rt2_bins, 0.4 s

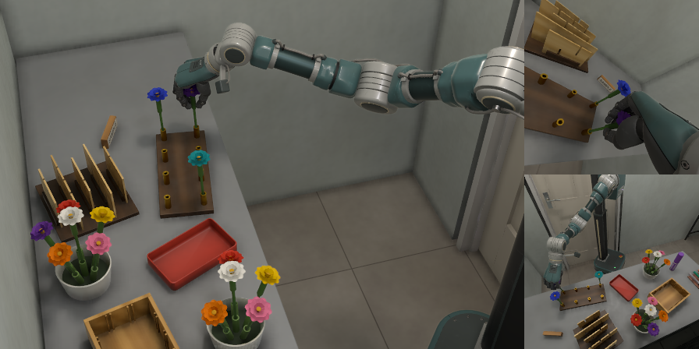R 74 -848 121, -15 -10 -98, 36 -93 4, 8, tips 15 34 124, 21 57 125, 4 58 125, -13 58 121, -28 60 109. Base. Camera 1273 -33 1318, -63 -33 -71, -46 89 0

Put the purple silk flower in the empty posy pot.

0 128 128 133 128 128 128 255 128 130 128 128 127 128 128 127 127 128 123 128 128 123 128 128 128 128
